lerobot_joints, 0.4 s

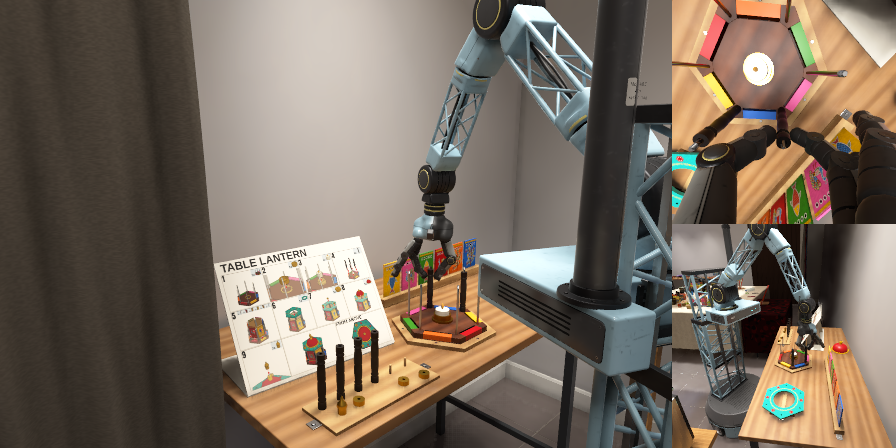R joints -6 39 1 114 3 26 -51, 660 80 937, 2 3 -100, 57 82 4, 17, tips 0 -22 176, 30 98 176, 0 18 178, -30 106 171. Torso joints 602. Base. Camera -551 699 1377, 94 -26 -21, -27 -96 -2
{"j1.pos": -6.4, "j2.pos": 38.9, "j3.pos": 0.5, "j4.pos": 113.7, "j5.pos": 3.1, "j6.pos": 25.9, "j7.pos": -51.1, "grip.pos": 11, "thumb_x.pos": 0.0, "thumb_y.pos": -22.3, "thumb_z.pos": 175.7, "index_x.pos": 30.3, "index_y.pos": 98.1, "index_z.pos": 175.5, "middle_x.pos": 0.0, "middle_y.pos": 17.8, "middle_z.pos": 178.3, "ring_x.pos": -30.3, "ring_y.pos": 105.9, "ring_z.pos": 171.4, "t1.pos": 601.7, "forward.pos": 0.0, "left.pos": 0.0, "turn_left.pos": 0.0}

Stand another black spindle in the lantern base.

{"j1.pos": -6.4, "j2.pos": 38.4, "j3.pos": 0.5, "j4.pos": 113.7, "j5.pos": 3.1, "j6.pos": 26.3, "j7.pos": -51.1, "grip.pos": 17, "thumb_x.pos": 0.0, "thumb_y.pos": -26.5, "thumb_z.pos": 175.7, "index_x.pos": 30.3, "index_y.pos": 118.2, "index_z.pos": 163.0, "middle_x.pos": 0.0, "middle_y.pos": 24.2, "middle_z.pos": 178.3, "ring_x.pos": -30.3, "ring_y.pos": 123.6, "ring_z.pos": 157.8, "t1.pos": 601.8, "forward.pos": 0.0, "left.pos": 0.0, "turn_left.pos": 0.0}
